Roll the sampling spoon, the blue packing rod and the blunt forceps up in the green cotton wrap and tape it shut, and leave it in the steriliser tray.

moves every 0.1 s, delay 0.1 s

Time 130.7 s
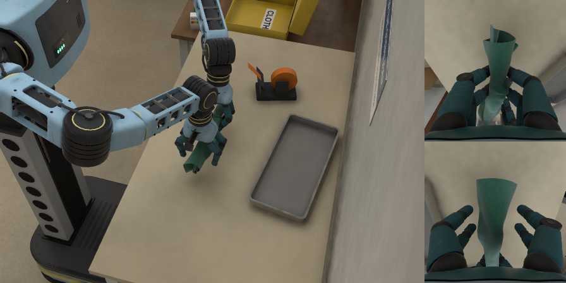C550 R490765460501600503405500532076t519454631i519546631m481546631r481454631e434690407 L500765487495597475598500481000t519513631i519497631m481495631r481512631e478697572

R486502470523500493500r500498500
R486502469524500492500
R486504471524500493500
R488505474524500493500
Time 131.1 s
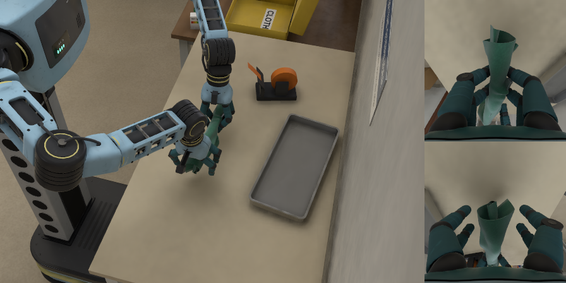C550 R487766452508596528405498532080t519452631i519548631m481547631r481452631e420693393 L499765486495597475598500481000t519513631i519497631m481495631r481512631e478697572

R490508478524500493500
R491510481524500493500
R492511483524500492500
R492512485524500492500
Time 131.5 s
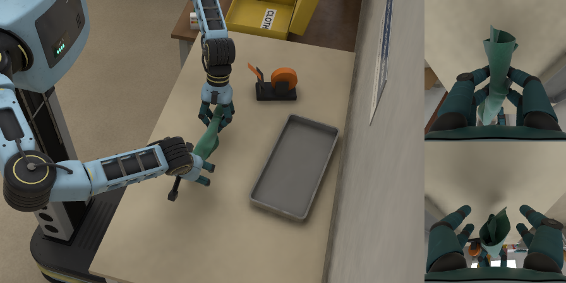C550 R484768446513586549405497531080t519452631i519548631m481547631r481452631e411697388 L499765486495597475598500481000t519513631i519497631m481495631r481512631e478697572

R492512486524501492500
R493513487524501492500
R493513487523501493500
R495510491517500494500
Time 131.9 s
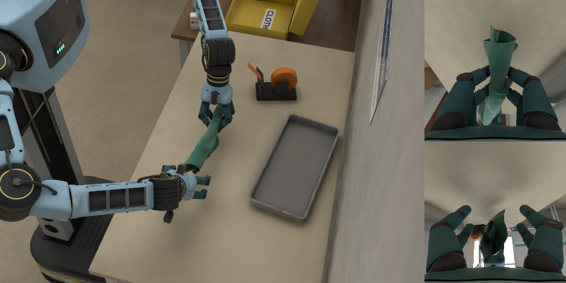C550 R482771442519570569405496530080t519452631i519548631m481547631r481452631e402704387 L499765486495597475598500481000t519513631i519497631m481495631r481512631e478697572

R497505495
hold
hold
hold
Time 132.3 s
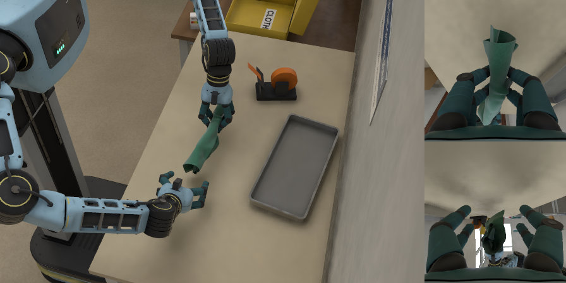C550 R481774439522558579405496530080t519452631i519548631m481547631r481452631e400708388 L499765486495597475598500481000t519513631i519497631m481495631r481512631e478697571

hold
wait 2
L500498501497500494500
L500498501495500488500
L500497502493500482500
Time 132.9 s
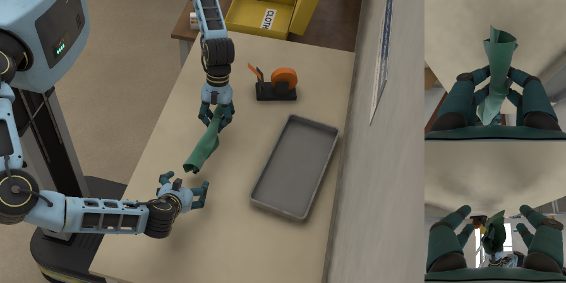C550 R481774439522558579405496530080t519452631i519548631m481547631r481452631e400708388 L500765486498597474598497482000t519513631i519497631m481495631r481512631e478697572

L499496501493500480500
L499495501492500480500
L499496500492500480500
L500496500492500480500
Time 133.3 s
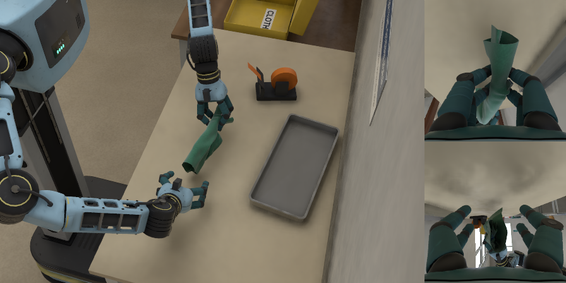C550 R481774439522558579405496530080t519452631i519548631m481547631r481452631e400708388 L500764486520592466595473483000t519513631i519497631m481495630r481512631e476697578

L500496500492500480500e496504511
L500496500492500480500e496504510
L499496501492500480500
L499496501492500480500
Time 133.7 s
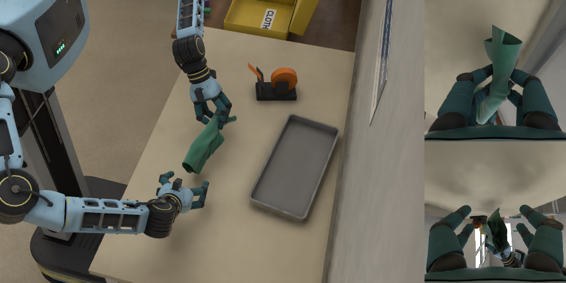C550 R481774439522558579405496530080t519452631i519548631m481547631r481452631e400708388 L501763486537584460588454485000t519513631i519497631m481495630r481512631e475698581

L499495501493500481500
L500496500495500486500
hold
hold
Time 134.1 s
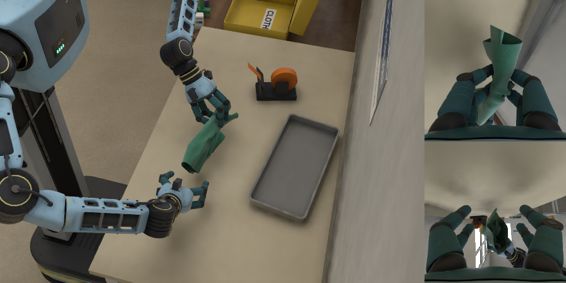C550 R481774439522558579405496530080t519452631i519548631m481547631r481452631e400708388 L502762486552573455578438489000t519513631i519497631m481495630r481512631e473701584

L499499501499500499500
hold
hold
L499499501
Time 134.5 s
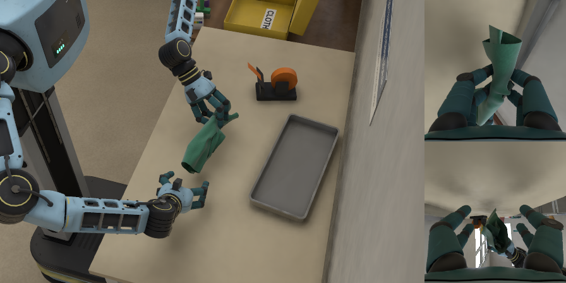C550 R481774439522558579405496530080t519452631i519548631m481547631r481452631e400708388 L502762486553572455576436489000t519513631i519497631m481495630r481512631e473702584

hold
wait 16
R499494504493501503500t500501500i500499500r500501500
R499488507486502506500
R500483510480503508500
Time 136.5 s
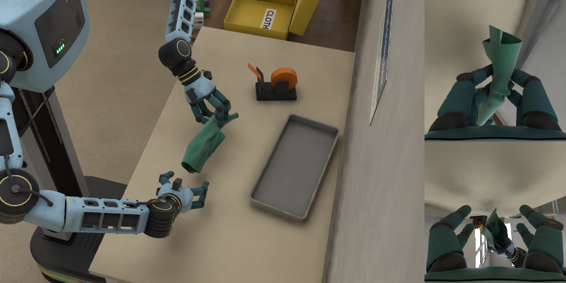C550 R481774440522558578405496530080t519453631i519548631m481547631r481452631e400708388 L502762485553572455577437489000t519513631i519497631m481495630r481512631e473702584

R500481512477503509500
R501481513476503510500
R501481513476503510500t500504500i500496500m500496500r500504500
R502483514477503510500i500493500m500494500r500506500
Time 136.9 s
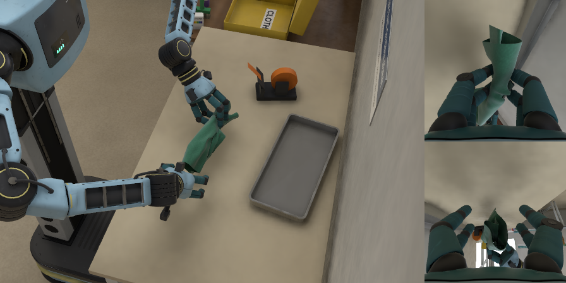C550 R481768443517579560406494534078t519453631i519547631m481547631r481453631e405698386 L502762486553572455576436489000t519513631i519497631m481495630r481512631e473702584

R504485515477503510500i500496500m500496500r500504500e534478511
R505488519477502512500t500505500i500492500m500493500r500508500
R507490523477502513500t500501500i500501500m500499500r500500501
R509492526478502514500t500499500i500501500m500501500r500499500
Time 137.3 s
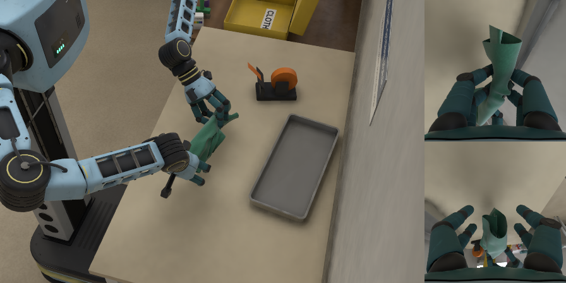C550 R482765446510591541408493538068t519458631i519542631m481542631r481458631e412693388 L502762485553572455576436489000t519513631i519497631m481495630r481512631e473702584

R510494528479502515500t500500499i500499500m500499500r500501500
R510496528479502515500t500505500i500492500m500493500r500508500
R510498528481501514500t500504500i500496500m500496500r500503500
R510499527486501509500t500505500i500493499m500493499r500507499
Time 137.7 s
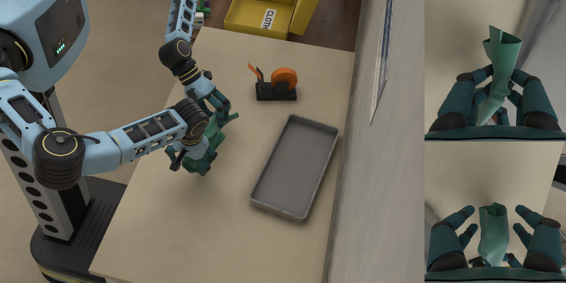C550 R485763455494599516410487543061t519461631i519538631m481538631r481462631e431689403 L502762486553572455577437489000t519513631i519497631m481495630r481512631e473702584

R509501526492500505500t500501500i500501500m500501500r500499500
R509502524m500501500
R508503522t500499500
R506502516
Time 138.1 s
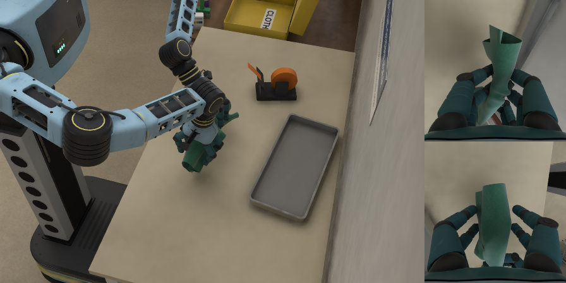C550 R488763463487599506411486544058t519463631i519537631m481537631r481463631e438690413 L502762486553572455577437489000t519513631i519497631m481495630r481512631e473702584

R503501510
hold
hold
hold
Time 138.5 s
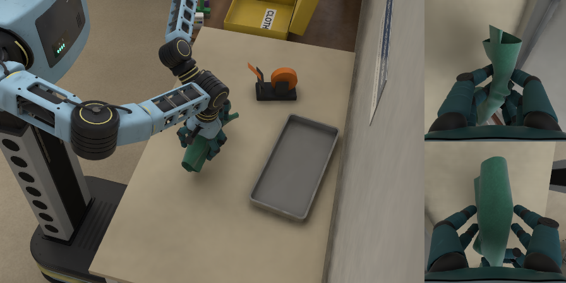C550 R490764466487599506411486544059t519462631i519538631m481537631r481462631e439690415 L502762486553572455577437489000t519513631i519497631m481495630r481512631e473702584

hold
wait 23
Rt500505500i500495500m500495500r500505500
hold
Rt500505500i500495500m500495500
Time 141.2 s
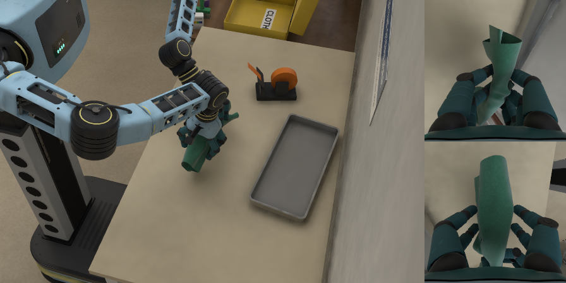C550 R490764466488599506411486544055t519465631i519536631m481536631r481464631e439690415 L502762486553572455577437489000t519513631i519497631m481495630r481512631e473702584

Rt500505500i500495500m500495500r500505500
Rt500505500i500495500m500495500r500505500
Rt500505500i500495500m500495500r500505500
Rt500505500i500495500m500495500r500506500
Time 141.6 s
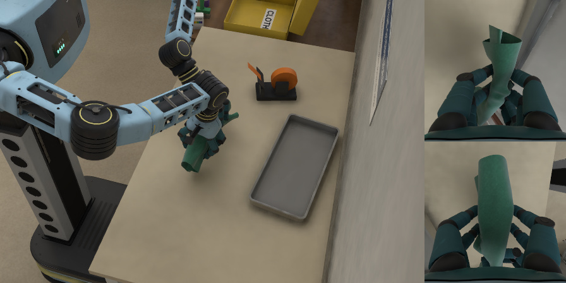C550 R490764466488599506411486544042t519471631i519530631m481529631r481470632e439690415 L502762486553572455577437489000t519513631i519497631m481495630r481512631e473702584

Rt500505500i500495500m500495500r500506500
Rt500505500i500495500m500495500r500506500
Rt500505500i500495500m500495500r500506500
Rt500505500i500495500m500495500r500506500
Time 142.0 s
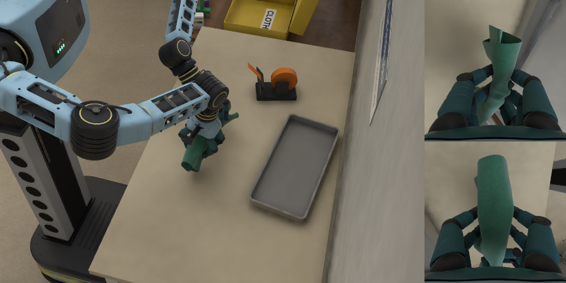C550 R490764466488599506411486544032t519477631i519525631m481524631r481476632e439690415 L502762486553572455577437489000t519513631i519497631m481495630r481512631e473702584

Rt500505500i500495500m500495500r500506500
Rt500505500i500495500m500495500r500506500
Rt500505500i500495500m500495500r500506500
Rt500505500i500495500m500495500r500506500
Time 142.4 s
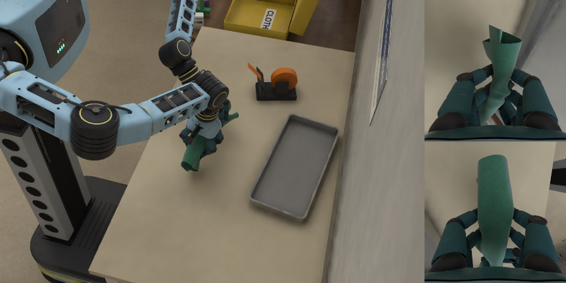C550 R490764466488599506411486544018t519484631i519518631m481518631r481484632e439690415 L502762486553572455577437489000t519513631i519497631m481495630r481512631e473702584

Rt500505500i500495500m500495500r500506500
Rt500505500i500495500m500495500r500506500
Rt500505500i500495500m500495500r500506500
Rt500505500i500495500m500495500r500506500
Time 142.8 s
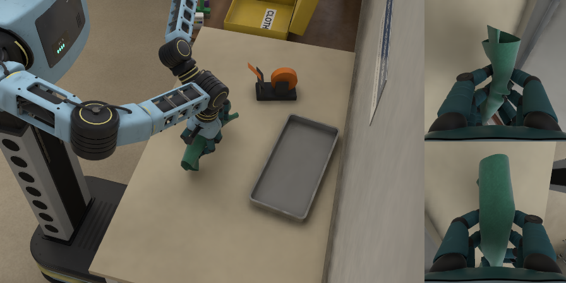C550 R490764466488599506411486544008t519489631i519513631m481513631r481490632e439690415 L502762486553572454577437489000t519513631i519497631m481495630r481512631e473702584

Rt500505500i500495500m500495500r500506499
Rt500505500i500495500m500495500r500507499
Rt500505500i500495500m500494500
Rt500506499i500493499m500493499r500507499
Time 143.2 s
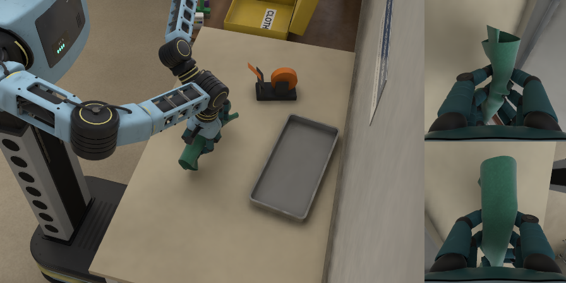C550 R490764466488599506411486544001t519493632i519510632m481510632r481493632e439690415 L502762486553572454577437489000t519513631i519497631m481495630r481512631e473702584

Rt500503498i500496498m500496498r500505498
Rt500508496i500488495m500488495r500512494
Rt500512494i500482491m500482491r500518490
Rt500515493i500479490m500479489r500521488
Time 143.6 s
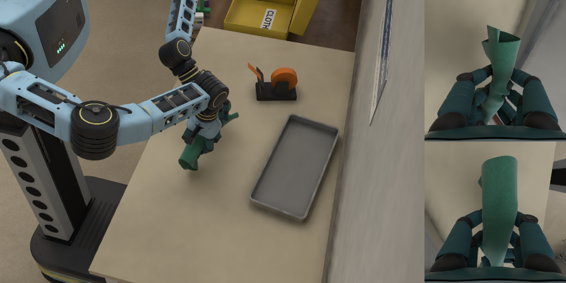C550 R490764466487599506411486544000t519493632i519510632m481510633r481494633e439690415 L502762486553572454576436489000t519513631i519497631m481495630r481512631e473702584

Rr500521489
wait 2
Lt500488495i500517490m500516491r500483492
Lt500500499i500501498m500501498r500496498
Lt500519501i500475502m500476502r500518501
Lt500529501i500461501m500463501r500531501
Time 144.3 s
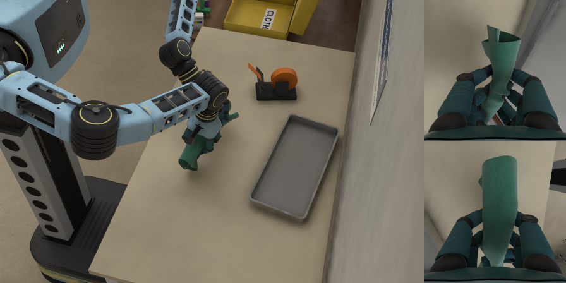C550 R490764466487599506411486544000t519494632i519510632m481509632r481494633e439690415 L502762486553572454576436489002t519514631i519496630m481493630r481512631e473702584

Lt500526500i500463500m500463499r500530500
Li500478498m500471496
Lm500489498r500508499
Lt500501500m500499500
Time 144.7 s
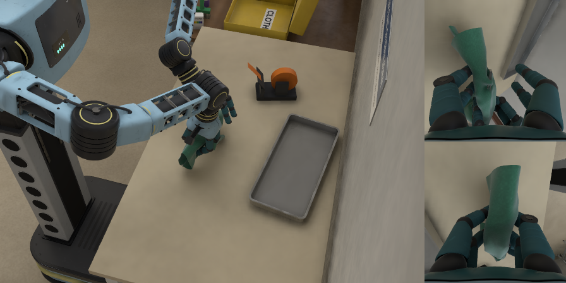C550 R490764466487599506411486544000t519494632i519510632m481509632r481494633e439690415 L502762486553572454577437489067t519543631i519459631m481454630r481542631e473702584

Li500499500m500504501
Lm500504501
hold
hold
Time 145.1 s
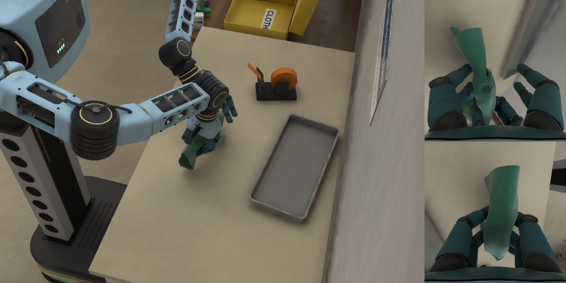C550 R490764466487599506411486544000t519494632i519510632m481509632r481494633e439690415 L502762486553572454577437489070t519543631i519457631m481456631r481543631e473702584

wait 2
L499499500
hold
L499498500502500501500
R498499500500499499500 L498498502506500506500
R498499500499498499500 L497498503511501511500
R499498500499496498500 L496497505514501515500
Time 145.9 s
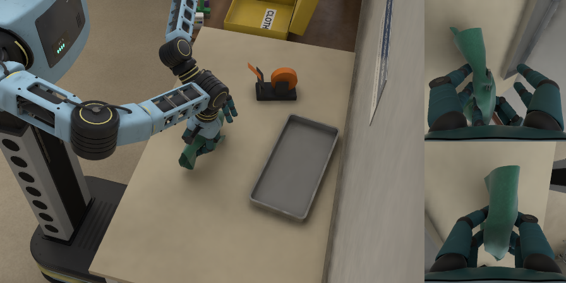C550 R490764466488599506411486544000t519494632i519510632m481509632r481494633e439690415 L502761486552573456578438488070t519543631i519457631m481457631r481543631e473701584

R499498500499496498500 L496497505515502517500
R499498500499496498500 L496497505516501518500e509481483
R499498500500496498500 L496497505516502518500e509481479
R498498500500496498500 L496496505517501518500e508485477
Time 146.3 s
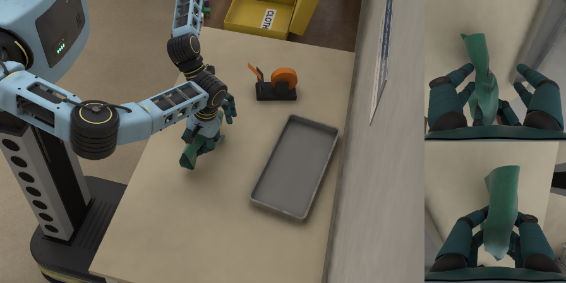C550 R490764466489599504409489540000t519494632i519510632m481509632r481494633e439689415 L501761488536588469588457478070t519543631i519457631m481457631r481543631e477694579

R498498500500496498500 L496496505516502517500e507488475
R498498500499496498500 L496496504516501517500e505494475
R499498500499495498500 L496497505516501517500e504496474
R499498500499495497500 L496498505516501518500e503498472
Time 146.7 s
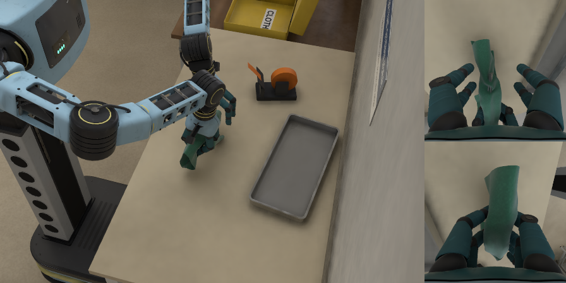C550 R490764466491600503407491536000t519494632i519510632m481509632r481494633e439689414 L500761490518597485593478471070t519543631i519457631m481457631r481543631e479691572

R499498500 L496498504515501516500
L496498503510501511500
R498498500500499499500 L497498501506501506500
L498499501
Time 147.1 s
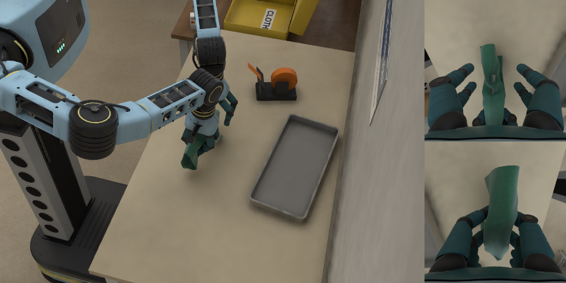C550 R490763466493600502406493533000t519494632i519510632m481509632r481494633e439688414 L498760491501600499595498468070t519543631i519457631m481457631r481543631e479691565

hold
hold
hold
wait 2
L500503507t500490500i500511500m500511500r500489500
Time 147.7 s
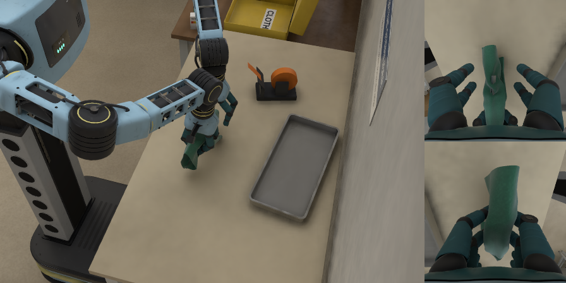C550 R490763466494600502406493532000t519494632i519510632m481509632r481494633e439688414 L498760492500600500595500468070t519543631i519457631m481457631r481543631e479691564

L501506514t500488500i500512500m500512500r500488500
L503508520t500488500i500512500m500512500r500488500
L504509522t500499500i500502500m500502500r500498500
L504510522t500491498i500514497m500514497r500486497
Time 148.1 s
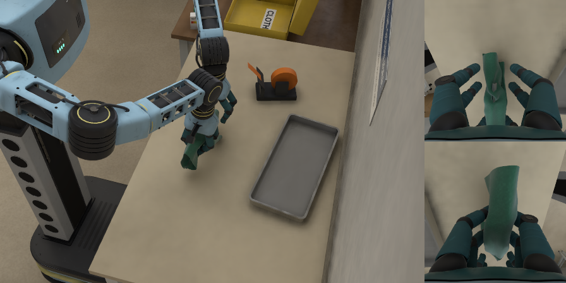C550 R490763466494600502406493532000t519494632i519510632m481509632r481494633e439688414 L499762495500600500595500468046t519531631i519468631m481468631r481532631e479691567

L503511520t500495500i500505500m500505500r500495500
L502510516t500497500i500502500m500502500r500498500
L501510511t500489498i500517496m500517496r500483496
L500509506t500499500i500500501m500500501r500500501
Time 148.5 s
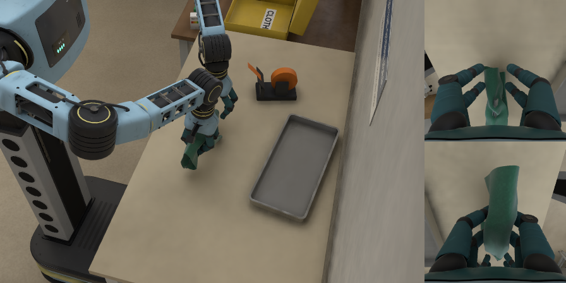C550 R490763466494600502406493532000t519494632i519510632m481509632r481494633e439688414 L500766501500600500595500468036t519526631i519474631m481474631r481526631e478692572

L499510503t500502501i500497501
L499510502t500505501m500492502r500508502
L499510502
hold
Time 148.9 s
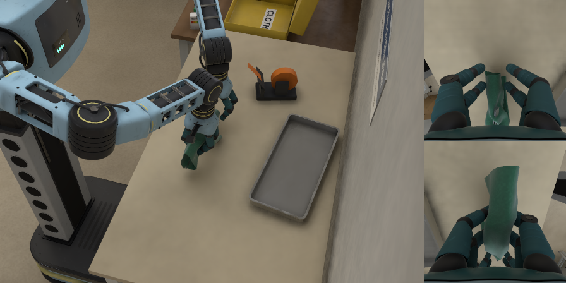C550 R490763466494600502406493532000t519494632i519510632m481509632r481494633e439688414 L500769503500600500595500468035t519526631i519475631m481475631r481525631e478694573

hold
R499499500
L499500500t500495500i500505500m500505500r500494500
hold
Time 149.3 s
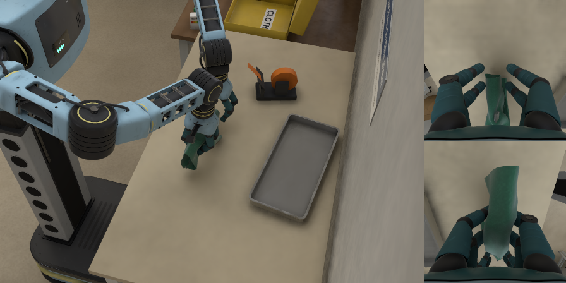C550 R490763466494600502406493532000t519494632i519510632m481509632r481494633e439688414 L500770503500600500595500468035t519526631i519474631m481474631r481526631e478694573

Lt500495500i500505500m500505500r500494500
Lt500495500i500505500m500505500r500494500
Lt500495500i500505500m500505500r500494500
Lt500495500i500505500m500505500r500494500
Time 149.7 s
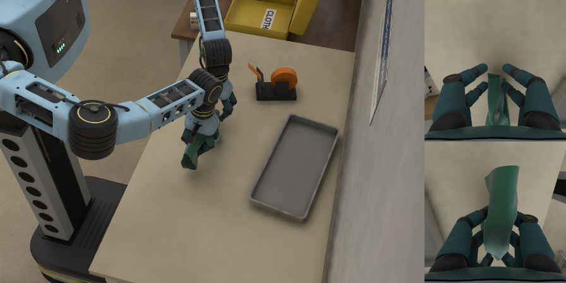C550 R490763466494600502406493532000t519494632i519510632m481509632r481494633e439688414 L501770503500600500595500468020t519518631i519481631m481481631r481517631e478694573

Lt500495500i500505500m500505500r500494500
Lt500495500i500505500m500505500r500494500
Lt500495500i500505500m500505500r500494500
Lt500495500i500505500m500505500r500494500
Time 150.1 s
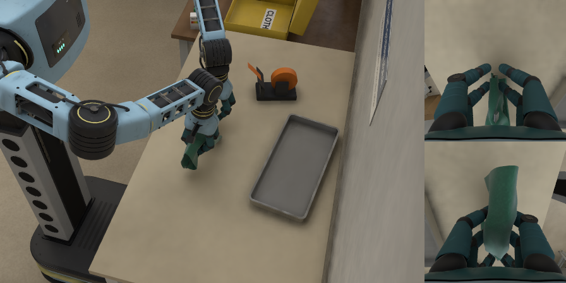C550 R490763466494600502406493532000t519494632i519510632m481509632r481494633e439688414 L500770503500600500595500468010t519512631i519486631m481486631r481511631e478694573

Lt500495500i500505500m500505500r500494500
Lt500495500i500505500m500505500r500494500
Lt500495500i500505500m500505500r500494500
Lt500495500i500505500m500506499r500494499
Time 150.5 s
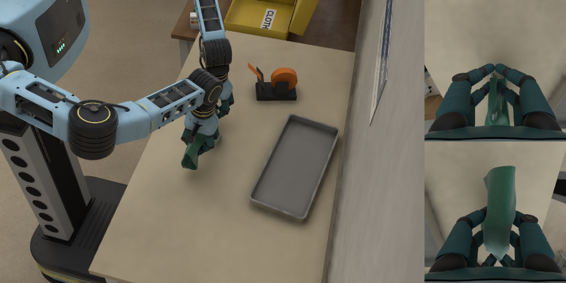C550 R490763466494600502406493532000t519494632i519510632m481509632r481494633e439688414 L501770503500600500595500468000t519506631i519492631m481490632r481506632e478694573

Lt500495500i500506500m500507499
Lt500495499i500507499m500506498r500496498
Lt500495498i500507497m500508497r500491496
Lt500485492i500522488m500523488r500476487
Lt500476484i500536474m500536475r500463473
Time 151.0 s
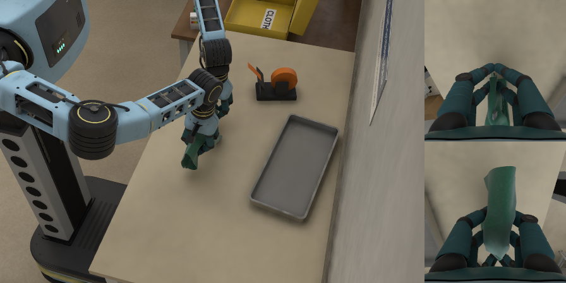C550 R490763466494600502406493532000t519494632i519510632m481509632r481494633e439688414 L501770503500600500595500468000t519504632i519493633m481491633r481506633e478694573

Lt500470477i500543462m500545462r500455460
Li500543462r500455460
Lt500471479
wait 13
R499499500 L500495501
R500498500 L501491503
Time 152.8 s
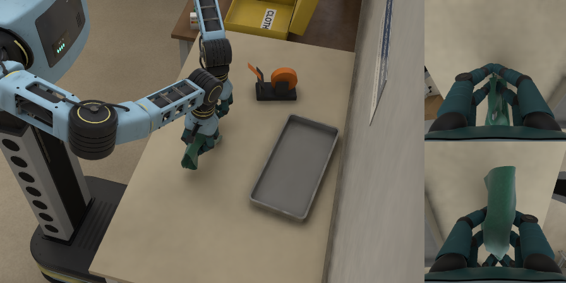C550 R490763466494600502406493532000t519494632i519510632m481509632r481494633e439688414 L501770503500600500595500468000t519502630i519493632m481491633r481505633e478694573

L502487504
R501497500 L502486504
R502497499 L503485503
R503497499 L505485502
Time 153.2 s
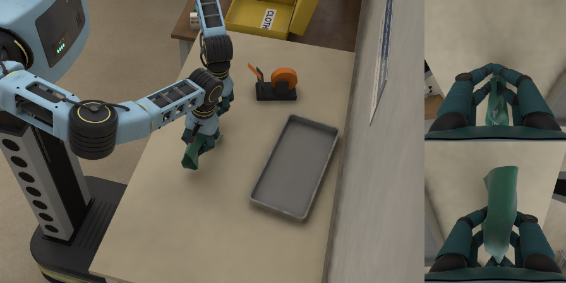C550 R490763466494600502406493532000t519494632i519510632m481509632r481494633e439688414 L501767504500600500595500468000t519502630i519493632m481491633r481505633e478693574

R503497498 L506486502
R504497498 L507487502
R505496498 L508487501
R506496498 L508486500
